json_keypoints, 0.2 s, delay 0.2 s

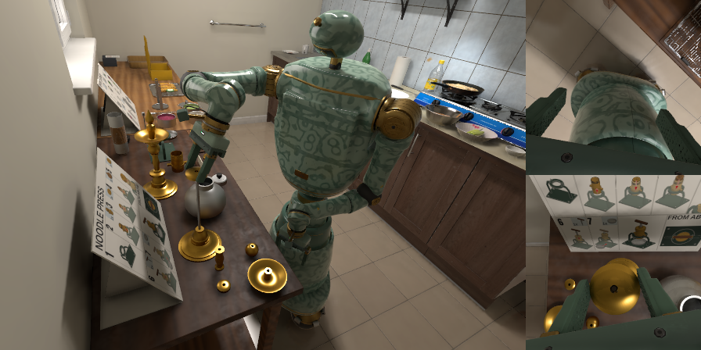R 566 -112 1089, 42 -12 -90, -26 -96 1, 57. L 274 80 653, 0 0 -100, 0 -100 0, 110. Base. Camera 959 369 1501, -69 -46 -56, -61 79 9
{"right": {"points": [515.6, -97.6, 1196.5, 576.1, -75.3, 1088.2, 555.8, -149.5, 1088.9]}, "left": {"points": [274.3, 80.0, 773.2, 274.2, 15.0, 653.2, 274.2, 145.0, 653.2]}, "base": [0.0, 0.0, 0.000]}

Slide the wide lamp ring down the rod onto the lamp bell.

{"right": {"points": [514.9, -96.8, 1184.5, 574.1, -79.8, 1076.3, 556.5, -143.9, 1077.0]}, "left": {"points": [274.1, 79.8, 773.1, 274.0, 14.8, 653.1, 274.0, 144.8, 653.1]}}
